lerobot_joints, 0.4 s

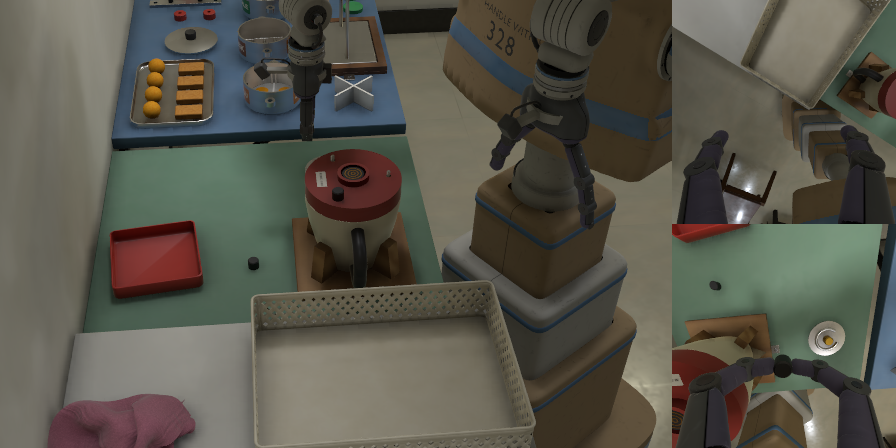R joints 115 45 -121 129 -69 5 -58, 306 -295 176, 0 0 -100, -66 -75 0, 13, tips 0 -16 130, 0 13 131. L joints 149 27 -119 114 -70 46 -98, 332 222 381, 0 0 -100, 0 -100 0, 126, tips 0 75 146, 0 -74 147. Torso joints 480. Base. Camera 1102 774 1103, -47 -59 -65, -78 63 0
{"right_j1.pos": 115.4, "right_j2.pos": 45.4, "right_j3.pos": -120.8, "right_j4.pos": 129.5, "right_j5.pos": -69.4, "right_j6.pos": 4.7, "right_j7.pos": -58.3, "right_grip.pos": 10, "right_thumb_x.pos": 0.0, "right_thumb_y.pos": -16.3, "right_thumb_z.pos": 129.7, "right_index_x.pos": 0.0, "right_index_y.pos": 13.5, "right_index_z.pos": 130.7, "left_j1.pos": 148.9, "left_j2.pos": 26.7, "left_j3.pos": -119.4, "left_j4.pos": 113.6, "left_j5.pos": -69.8, "left_j6.pos": 45.7, "left_j7.pos": -98.3, "left_grip.pos": 100, "left_thumb_x.pos": 0.0, "left_thumb_y.pos": 74.5, "left_thumb_z.pos": 146.0, "left_index_x.pos": 0.0, "left_index_y.pos": -74.0, "left_index_z.pos": 146.6, "t1.pos": 480.1, "forward.pos": 0.0, "left.pos": 0.0, "turn_left.pos": 0.0}

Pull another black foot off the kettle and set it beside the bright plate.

{"right_j1.pos": 102.3, "right_j2.pos": 54.2, "right_j3.pos": -124.8, "right_j4.pos": 123.7, "right_j5.pos": -64.6, "right_j6.pos": -8.8, "right_j7.pos": -91.4, "right_grip.pos": 0, "right_thumb_x.pos": 0.0, "right_thumb_y.pos": -8.3, "right_thumb_z.pos": 125.7, "right_index_x.pos": 0.0, "right_index_y.pos": 0.4, "right_index_z.pos": 122.7, "left_j1.pos": 149.3, "left_j2.pos": 26.6, "left_j3.pos": -119.4, "left_j4.pos": 113.4, "left_j5.pos": -70.0, "left_j6.pos": 46.1, "left_j7.pos": -98.5, "left_grip.pos": 100, "left_thumb_x.pos": 0.0, "left_thumb_y.pos": 74.6, "left_thumb_z.pos": 146.0, "left_index_x.pos": 0.0, "left_index_y.pos": -74.0, "left_index_z.pos": 146.6, "t1.pos": 478.0, "forward.pos": 0.1, "left.pos": -0.1, "turn_left.pos": 0.0}
